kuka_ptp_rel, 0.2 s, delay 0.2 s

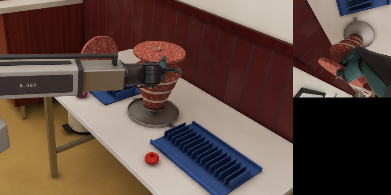R joints 41 86 115 68 -61 98, 716 -328 304, 91 31 28, 26 10 -96, 9, tips 15 34 123, 22 58 122, 6 58 122, -13 58 119, -27 64 107. Torso joints 632. Base. Camera -418 -869 886, 76 40 -52, 51 -86 7

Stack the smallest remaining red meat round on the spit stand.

PTP_REL {A1 -0.15, A2 -0.01, A3 2.1, A4 -1.80, A5 -0.36, A6 1.02}
GRIP(0.0)
